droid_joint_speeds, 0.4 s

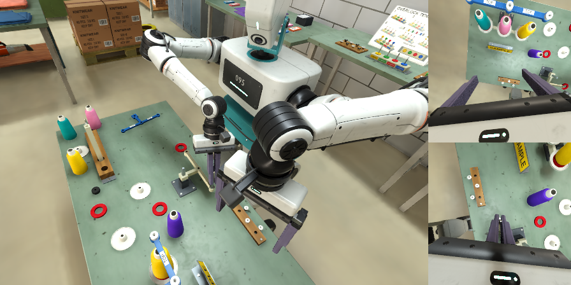R joints 105 0 -104 110 -96 57 43, 323 141 846, 15 32 -94, 94 -34 3, 6. L joints -14 132 21 95 -49 88 -142, 409 390 1048, 0 0 -100, 34 -94 0, 128. Torso joints 275. Base. Camera 610 525 1499, -42 -58 -70, -84 53 6

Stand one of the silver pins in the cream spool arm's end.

[0.02, 0.00, 0.02, 0.01, 0.02, 0.02, 0.00, 0.83, 0.01, 0.00, 0.00, 0.01, 0.00, 0.00, 0.01, 0.00, 0.001, 0.000, 0.000, 0.000]
